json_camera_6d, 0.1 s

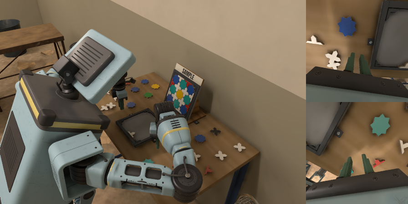R 43 199 1100, 0 79 61, 100 6 -7, 30. L -174 23 1334, 0 80 61, 40 55 -73, 16. Base. Camera 878, 0 -80 -60
{"right": {"position": [0.043, 0.199, 1.100], "rotation": [0.089, -0.607, 0.790, 0.996, 0.056, -0.068], "gripper": 0.030}, "left": {"position": [-0.174, 0.023, 1.334], "rotation": [0.916, -0.242, 0.321, 0.402, 0.554, -0.729], "gripper": 0.016}, "base": [0.000, 0.000, 0.000]}

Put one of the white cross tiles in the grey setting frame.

{"right": {"position": [0.059, 0.206, 1.091], "rotation": [-0.019, -0.609, 0.793, 1.000, -0.009, 0.017], "gripper": 0.030}, "left": {"position": [-0.183, 0.015, 1.346], "rotation": [0.939, -0.153, 0.309, 0.338, 0.588, -0.734], "gripper": 0.023}, "base": [0.000, 0.000, 0.000]}
